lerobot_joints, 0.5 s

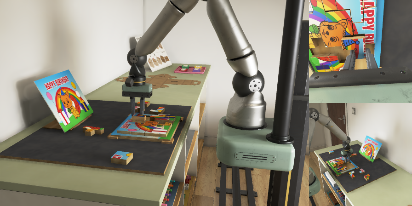R joints -24 22 -21 121 12 39 85, 459 45 856, 0 0 -100, 100 1 0, 24. Torso joints 444. Camera 124 1250 1242, 21 -94 -26, -98 -22 0
{"j1.pos": -24.1, "j2.pos": 21.6, "j3.pos": -20.8, "j4.pos": 121.0, "j5.pos": 11.6, "j6.pos": 39.5, "j7.pos": 85.2, "grip.pos": 22, "t1.pos": 443.8}

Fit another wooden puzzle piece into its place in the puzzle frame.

{"j1.pos": -23.8, "j2.pos": 22.2, "j3.pos": -20.5, "j4.pos": 121.1, "j5.pos": 12.0, "j6.pos": 38.8, "j7.pos": 84.7, "grip.pos": 14, "t1.pos": 443.8}
